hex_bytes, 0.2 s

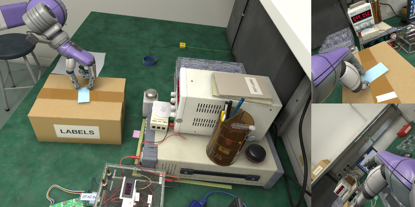R -536 332 185, 75 7 66, 66 -12 -74, 96, tips 15 -12 123, 21 106 124, 4 106 125, -13 107 122. L -192 490 592, 2 97 -24, -100 1 -3, 9, tips 15 -30 124, 15 -64 125, 7 -44 75, -10 -40 66. Camera 1385, 6 68 73, 100 -8 0

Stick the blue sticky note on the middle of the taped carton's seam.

800800800800800800000800800800800800800800800800800800800800800800800800800C7B8018117FE7FE7F0801800800800800800800
